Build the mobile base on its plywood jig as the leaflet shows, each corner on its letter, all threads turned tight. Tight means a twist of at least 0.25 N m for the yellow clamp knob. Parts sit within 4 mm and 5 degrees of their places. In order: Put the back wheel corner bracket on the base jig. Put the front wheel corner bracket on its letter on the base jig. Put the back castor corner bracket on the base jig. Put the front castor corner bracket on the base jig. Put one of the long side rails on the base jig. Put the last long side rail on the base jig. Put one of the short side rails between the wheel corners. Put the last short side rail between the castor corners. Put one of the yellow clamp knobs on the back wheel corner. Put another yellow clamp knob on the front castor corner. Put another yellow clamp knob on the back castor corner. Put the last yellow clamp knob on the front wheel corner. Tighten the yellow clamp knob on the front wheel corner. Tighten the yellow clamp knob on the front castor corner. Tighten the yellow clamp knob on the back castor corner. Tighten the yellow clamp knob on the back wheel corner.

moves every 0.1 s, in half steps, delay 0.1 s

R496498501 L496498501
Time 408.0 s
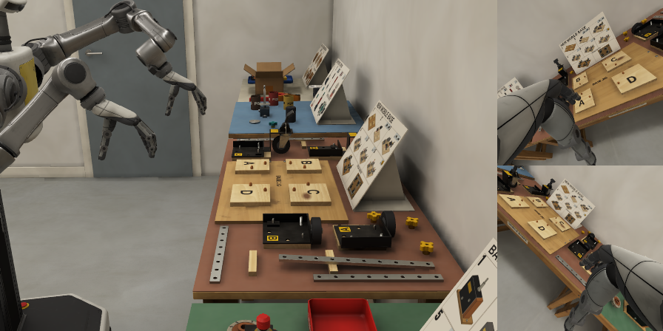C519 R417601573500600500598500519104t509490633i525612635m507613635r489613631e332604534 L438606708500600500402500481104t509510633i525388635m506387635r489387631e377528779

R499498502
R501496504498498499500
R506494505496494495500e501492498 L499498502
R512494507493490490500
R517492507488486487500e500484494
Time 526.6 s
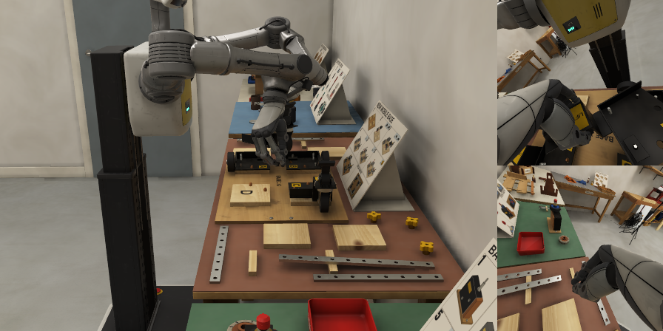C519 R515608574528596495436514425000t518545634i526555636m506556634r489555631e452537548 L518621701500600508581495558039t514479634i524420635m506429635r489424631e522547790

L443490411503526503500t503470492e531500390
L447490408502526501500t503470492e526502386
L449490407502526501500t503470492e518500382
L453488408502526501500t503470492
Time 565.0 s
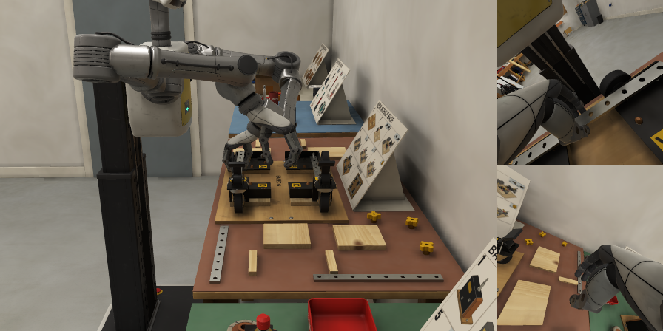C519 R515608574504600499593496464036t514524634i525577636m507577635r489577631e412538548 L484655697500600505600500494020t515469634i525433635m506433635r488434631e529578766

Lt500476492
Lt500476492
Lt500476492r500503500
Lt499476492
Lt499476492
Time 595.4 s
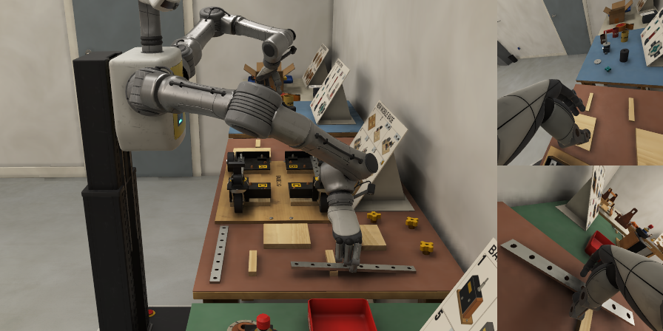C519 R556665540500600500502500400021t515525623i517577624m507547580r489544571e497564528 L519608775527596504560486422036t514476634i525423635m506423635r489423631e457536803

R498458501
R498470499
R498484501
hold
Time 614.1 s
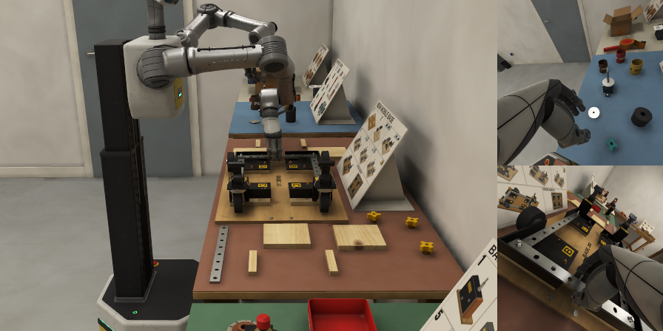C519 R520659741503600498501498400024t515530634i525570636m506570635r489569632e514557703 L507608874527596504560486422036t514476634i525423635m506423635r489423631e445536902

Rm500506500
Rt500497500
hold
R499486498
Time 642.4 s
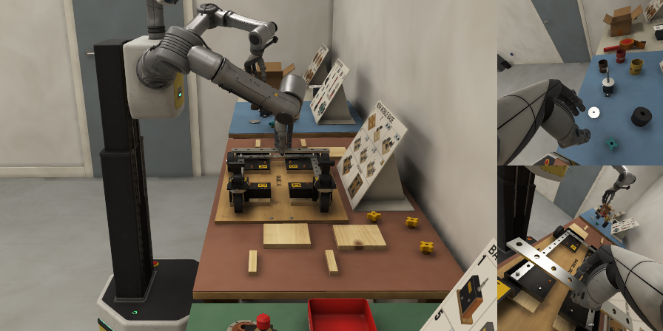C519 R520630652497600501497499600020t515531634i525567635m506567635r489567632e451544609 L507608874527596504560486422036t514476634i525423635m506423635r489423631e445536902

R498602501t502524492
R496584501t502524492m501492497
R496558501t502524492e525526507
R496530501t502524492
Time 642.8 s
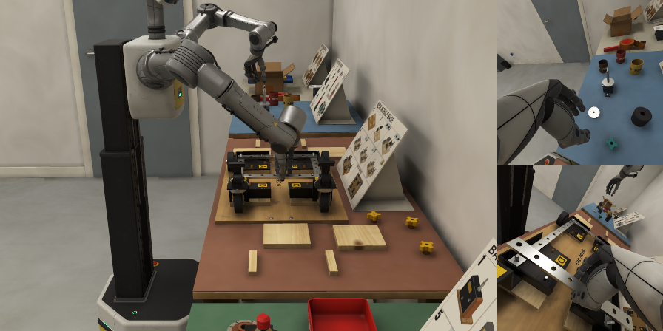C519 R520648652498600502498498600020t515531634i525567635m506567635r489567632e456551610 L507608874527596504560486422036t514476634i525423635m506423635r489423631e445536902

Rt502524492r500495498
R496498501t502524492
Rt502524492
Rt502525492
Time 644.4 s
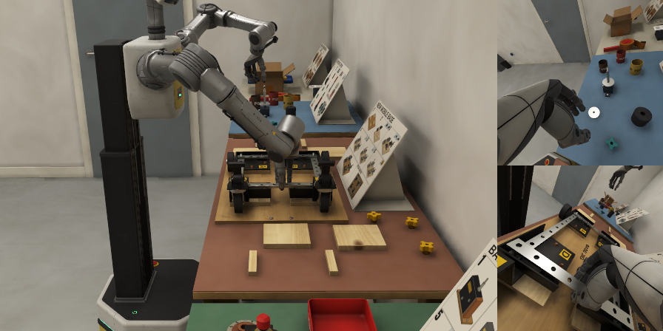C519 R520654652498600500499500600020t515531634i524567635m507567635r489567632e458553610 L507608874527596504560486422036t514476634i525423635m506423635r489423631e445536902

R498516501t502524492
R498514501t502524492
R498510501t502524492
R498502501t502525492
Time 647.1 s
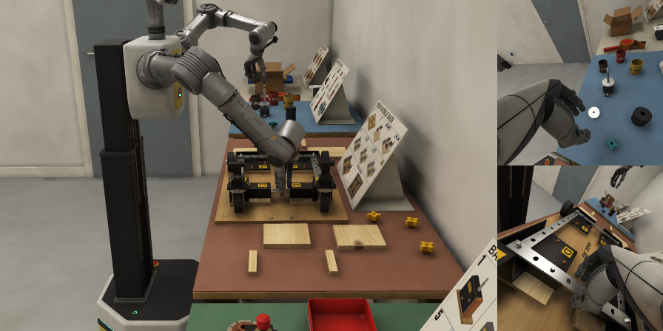C519 R520657652498600500499500600036t514524634i525576635m506577635r489577632e459555610 L507608874527596504560486422036t514476634i525423635m506423635r489423631e445536902

R498470501
hold
hold
hold
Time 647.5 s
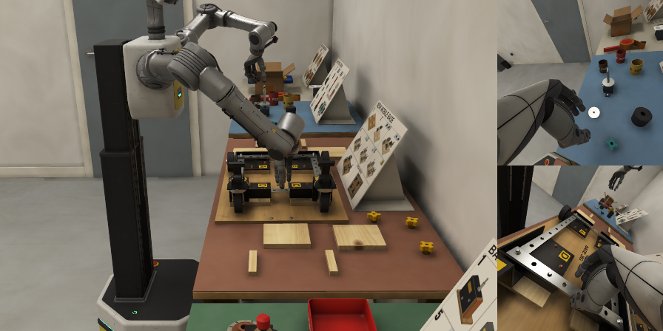C519 R520652652498600500499500600036t514524634i525576635m506577635r489577632e457552610 L507608874527596504560486422036t514476634i525423635m506423635r489423631e445536902

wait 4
Lt499503501i500495502m500498501r500501500
Lt498514502i500483503m500489502r499512495
Lt496524501i500476502m500477502r499531473
Lt496527499i500471498m500473501r500533451
Lt497522497m500475498r500520453
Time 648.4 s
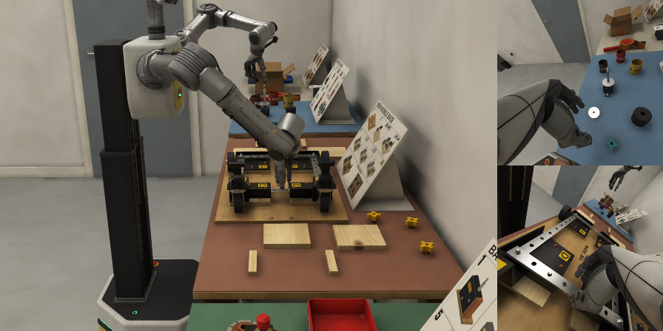C519 R520652652498600500499500600036t514524634i525576635m506577635r489577632e457552610 L507608874527596504560486422072t511493636i525403638m506407637r488446615e445536902

Lr501504468
Li500497499r501500490
Lr501499495
R498496501 Lt501496501i500499500m500502500r500499497
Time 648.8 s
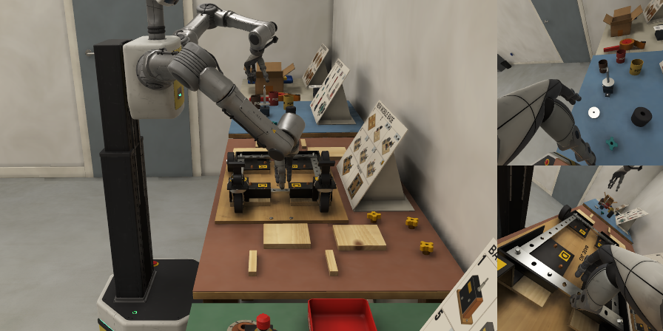C519 R520652652498600500499500600036t514524634i525576635m506577635r489577632e457552610 L507608874527596504560486422104t509510633i525390636m506388635r489458574e445536902

R498486501 L502502501502506501500t501493501i500503500m500506500
R496472499500498500500 L507504502503514503500t502490501i500507500m500509500
R494450495499486498500 L517508501506528506500t502490500i500510500m500511500
R490436495501472496500 L526512503509540510500t502490500i500510500m500511500
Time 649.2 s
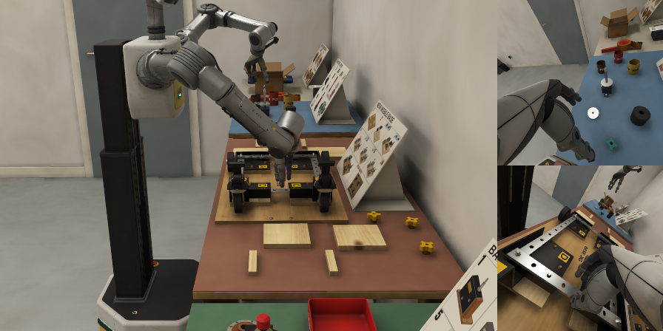C519 R519650652498600500499500600036t514524634i525576635m506577635r489577632e456551610 L507608874526596504557488419094t510503634i525393636m506393635r489457571e445537902

R487438491499460496500 L532518503510550512500t502491500i500510500m500511500
R486450488499454496500e511478509 L535520504510556512500t502490500i500510500m500511500
R486462488499450496500 L537520503510558512500t502490500i500511500m500511500
R484468488496448495500 L537520503510558512500t501496500i500506500m500502500
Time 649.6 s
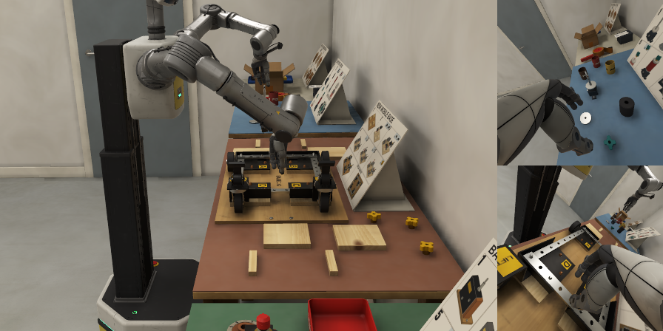C519 R517638650502600499474501597036t514524634i525576635m506577635r489577632e454546610 L514612875519598502528497404068t512491634i525406636m506407635r489457571e449537901

R484470488496446495500 L537520503508558512500t500495500m500503500
R483470486494444495500 L537518503505560511500t500501500i500501500
R481470487494442495500 L535518504505558511500t500498500i500504500m500505500
R481470485493440496500 L533520505503554510500t500496500i500503500m500502500
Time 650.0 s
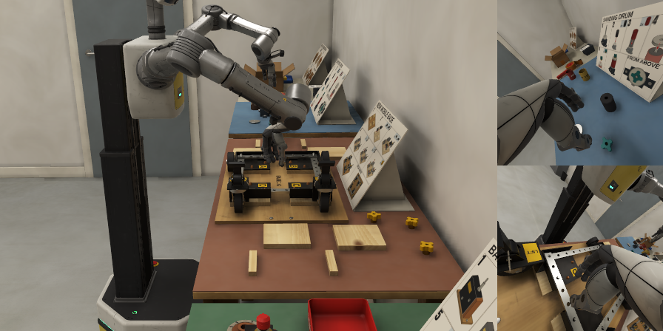C519 R515632647507600499441505580036t514524634i525576635m506577635r489577632e456543611 L522617875511599501486503401056t513485634i525412636m506412635r489457571e450538901

R481470487493440496500 L530524503502550508500t501485498i500507499m500506499r500500498
R483470486492440494500 L530530503500550508500t500499500i500501500m500502500r500500501
R481470487492440494500e505478509 L528546504500546508500t500502500r500500501e508506500
R481472485491442497500e503476510 L524558503500540506500
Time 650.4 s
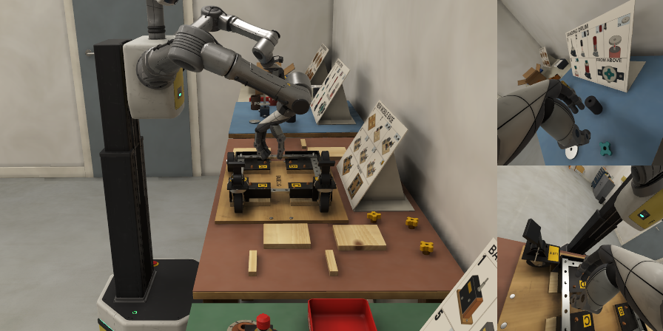C519 R512626644512599498413512548036t514524634i525576635m506577635r489577632e456540612 L528622876503600501451502413042t514476633i525418635m506418635r489457570e449539902

R481472485489442497500 L515554502499524502500
R483470484488442495500 L504540501498510501500
R481470485488440495500 L498520501
R481470485486442496500
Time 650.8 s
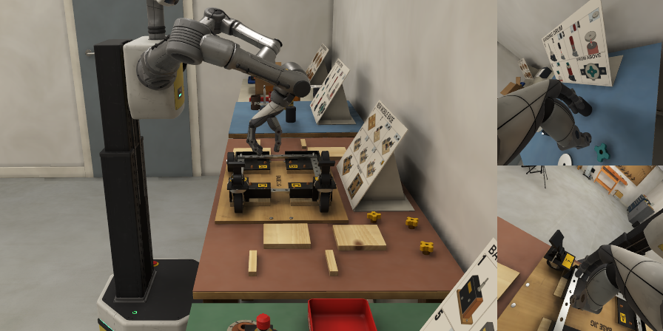C519 R508620641517598497402517508036t514524634i525576635m506577635r489577632e454536613 L532633876499600500435500424049t513482634i525416636m506417635r489457572e452542901

R481470485486442496500
R481470487486442496500
R483472486484442496500
R483472484484444496500e474482497
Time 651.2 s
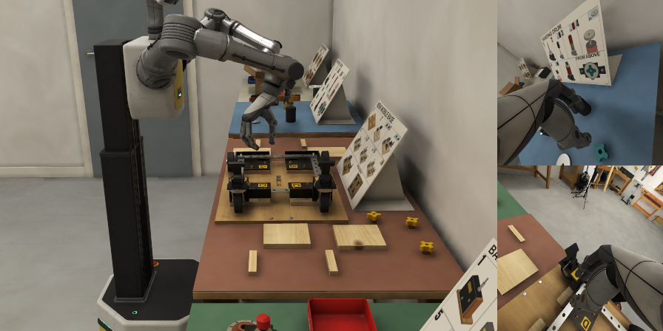C519 R505614638522597496408520466036t514524634i525576635m506577635r489577632e449533612 L532634876500600500435500424049t513482634i525416636m506417635r489457572e452542901

R483472486484448496500
R484474488486452496500
R487482491489464497500
R492488494491478499500
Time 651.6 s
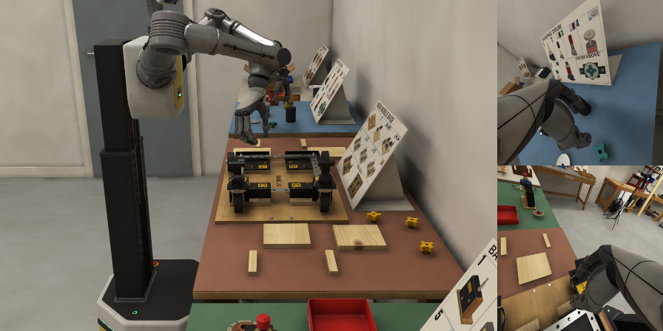C519 R502609635527596496428517433036t514524634i525576635m506577635r489577632e442530611 L532634876500600500435500424049t513482634i525416636m506417635r489457572e452542901

R495494497496490499500
hold
hold
hold
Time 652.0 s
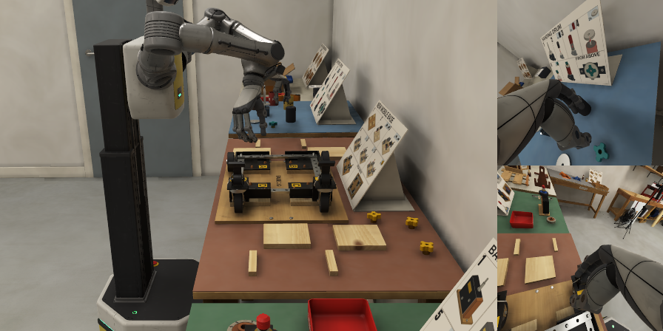C519 R501607634528596495436515425036t514524634i525576635m506577635r489577632e439531610 L532634876500600500435500424049t513482634i525416636m506417635r489457572e452542901

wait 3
R498500499
hold
R498500499
R498500499
hold
hold
B500496500
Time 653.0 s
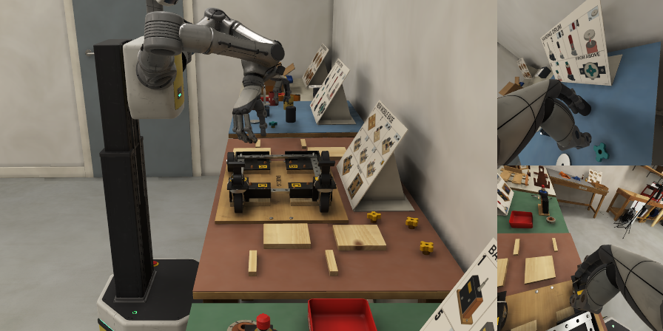C519 R501608634528596495436515425036t514524634i525576635m506577635r489577632e439531610 L532634876500600500435500424049t513482634i525416636m506417635r489457572e452542901

B501488500
B503479500
B504471500
B504463500
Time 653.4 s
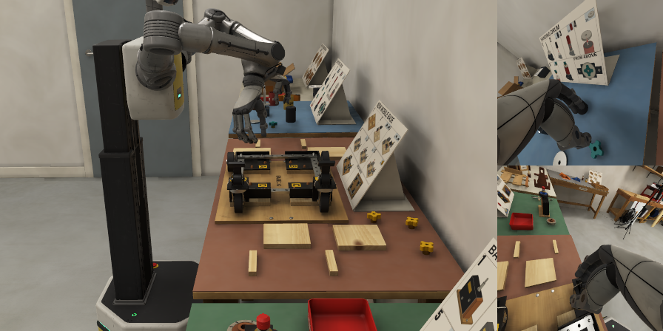C519 R502607629528596494436514425036t514524634i525576635m506577635r489577632e440531605 L532634871500600500435500424049t513482634i525416636m506417635r489457572e452542897

B505455500
B506448500
B506442499
B506437499
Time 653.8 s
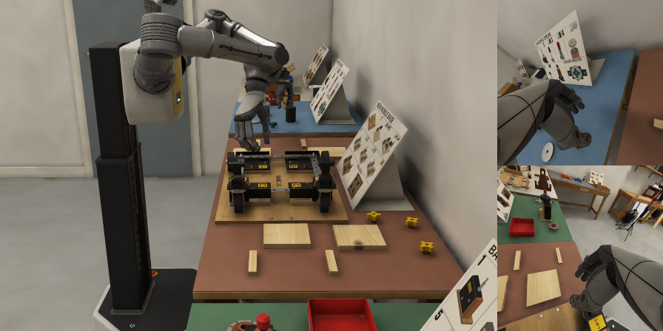C519 R504608606528596495436514425036t514524634i525576635m506577635r489577632e442531582 L534634848500600500435500424049t513482634i525416636m506417635r489457572e455542873

B507433500
B508429500
B508427500
B508426499
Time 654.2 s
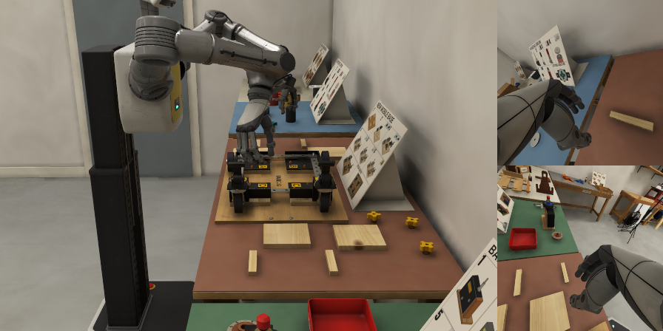C519 R506608581528596495436514425036t514524634i525576635m506577635r489577632e443531560 L537634823500600500435500424049t513482634i525416636m506417635r489457572e456542852

B509427500
B509427500
B508429500
B507432499
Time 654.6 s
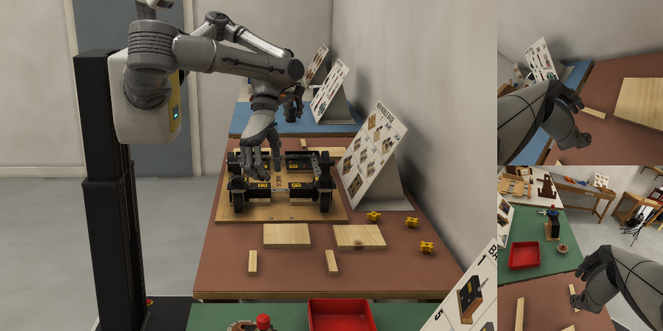C519 R509608550528596495436515425036t514524634i525576635m506577635r489577632e446531530 L540634792500600500435500424049t513482634i525416636m506417635r489457572e459542821

B507436499
B506441500
B506448500
B505454500
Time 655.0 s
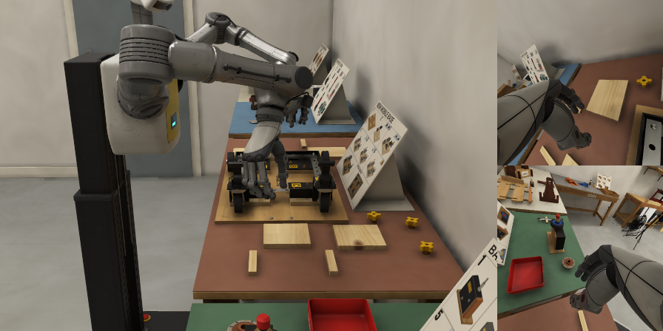C519 R511608521528596495435515425036t514524634i525576635m506577635r489577632e449531498 L542633763500600500435500424049t513482634i525416636m506417635r489457572e462542789

B505461499
B503469500
B503477500
B501485500
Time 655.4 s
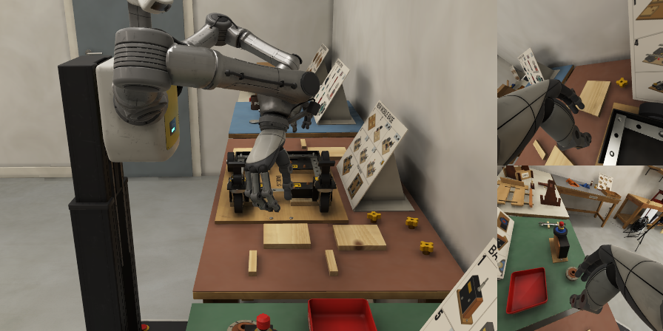C519 R512608508528596495435515425036t514524634i525576635m506577635r489577632e450531486 L543634750500600500435500424049t513482634i525416636m506417635r489457572e464542778

hold
hold
hold
hold
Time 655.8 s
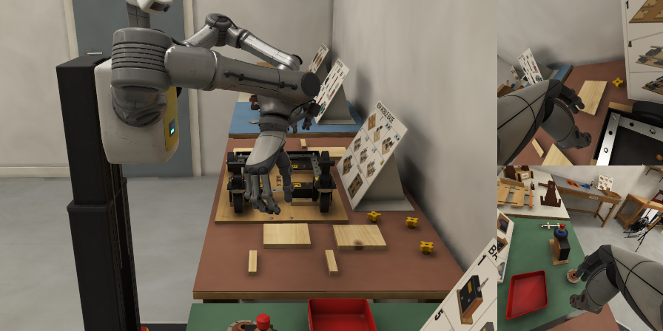C519 R512608506528596495435515425036t514524634i525576635m506577635r489577632e450531482 L543634748500600500435500424049t513482634i525416636m506417635r489457572e464542774

hold
hold
hold
hold
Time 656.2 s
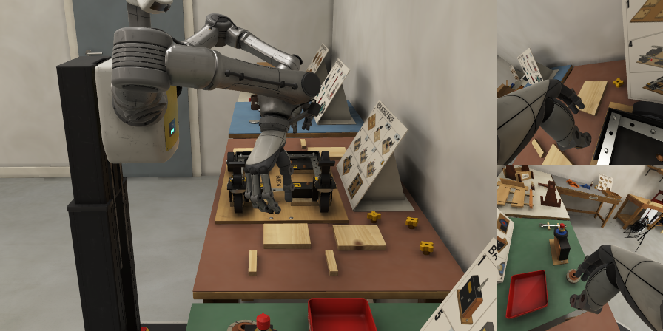C519 R512608506528596495435515425036t514524634i525576635m506577635r489577632e450531482 L544634748500600500435500424049t513482634i525416636m506417635r489457572e464542774

hold
L509502501
L521504500
L544508499
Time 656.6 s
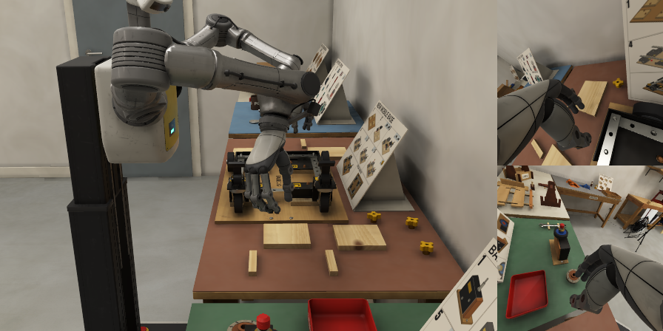C519 R512608506528596495435515425036t514524634i525576635m506577635r489577632e450531482 L545634748500600500435500424049t513482634i525416636m506417635r489457572e464542774

L565512501
L584518502
L592520501
L590520502
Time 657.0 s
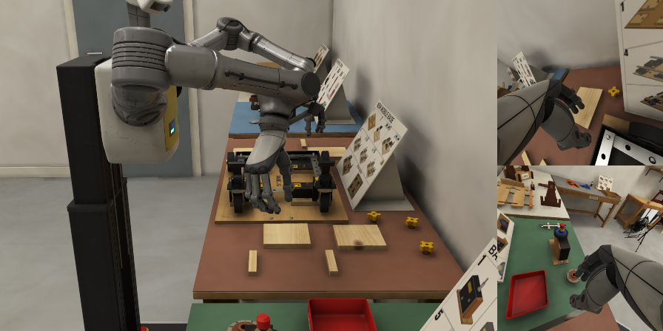C519 R512608506528596495435515425036t514524634i525576635m506577635r489577632e450531482 L562638748499600500435499424049t513482634i525416636m506417635r489457572e478547768

L582518502
L576518502e564522462
L573522501e561526460
L571528501
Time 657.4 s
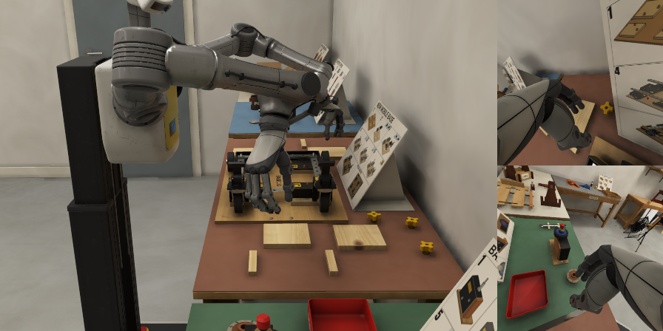C519 R512608506528596495435515425036t514524634i525576635m506577635r489577632e450531482 L577642749499600500435499424049t513482634i525416636m506417635r489457572e488551763

L568534502
L557544501
L542550502
L523546501
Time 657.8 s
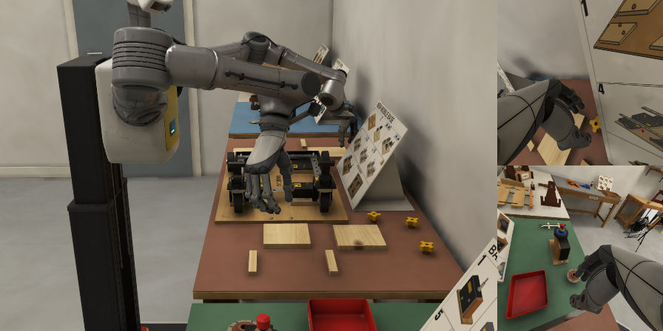C519 R512608506528596495435515425036t514524634i525576635m506577635r489577632e450531482 L590650748499600500435499424049t513482634i525416636m506417635r489457572e498558755

L509532501
L501516502
L498504501499498498500
hold
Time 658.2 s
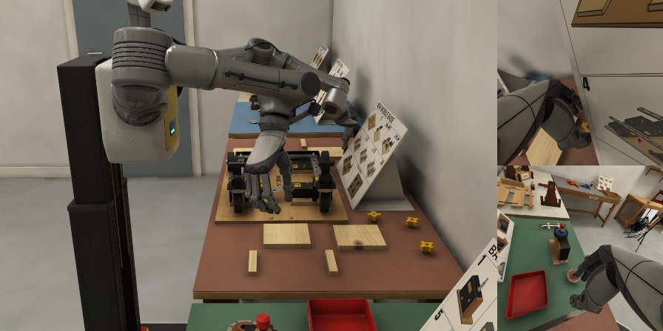C519 R512608506528596495435515425036t514524634i525576635m506577635r489577632e450531482 L593656749500600500435500424049t513482634i525416636m506417635r489457572e502563752

hold
hold
L496504499t500499500i500501500
L496512499t500494500i500503500m500502500r500500499
L496522499t500499500i500502500m500501500r501500500
